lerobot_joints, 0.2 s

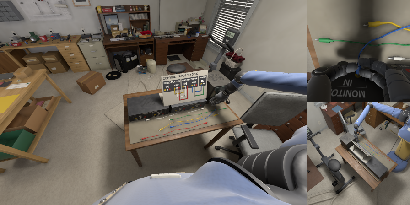R joints 96 81 -123 92 -52 -3 11, 639 -750 46, 19 0 -98, 1 100 0, 1, tips 0 -14 160, 15 8 161, -15 12 162. Torso joints 778. Base. Camera 130 -28 811, 65 -15 -75, -23 -97 -1
{"j1.pos": 95.8, "j2.pos": 81.0, "j3.pos": -122.6, "j4.pos": 92.5, "j5.pos": -52.4, "j6.pos": -2.9, "j7.pos": 11.3, "grip.pos": 1, "thumb_x.pos": 0.0, "thumb_y.pos": -14.0, "thumb_z.pos": 159.6, "index_x.pos": 15.2, "index_y.pos": 7.7, "index_z.pos": 160.5, "middle_x.pos": -15.2, "middle_y.pos": 12.2, "middle_z.pos": 161.9, "t1.pos": 777.5, "forward.pos": 0.0, "left.pos": 0.0, "turn_left.pos": 0.0}

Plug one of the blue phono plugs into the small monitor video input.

{"j1.pos": 95.6, "j2.pos": 80.1, "j3.pos": -122.4, "j4.pos": 91.5, "j5.pos": -52.3, "j6.pos": -2.5, "j7.pos": 11.6, "grip.pos": 0, "thumb_x.pos": 0.0, "thumb_y.pos": 2.9, "thumb_z.pos": 148.5, "index_x.pos": 15.2, "index_y.pos": -5.2, "index_z.pos": 152.5, "middle_x.pos": -15.2, "middle_y.pos": -4.8, "middle_z.pos": 151.9, "t1.pos": 777.5, "forward.pos": 0.1, "left.pos": 0.0, "turn_left.pos": 0.0}
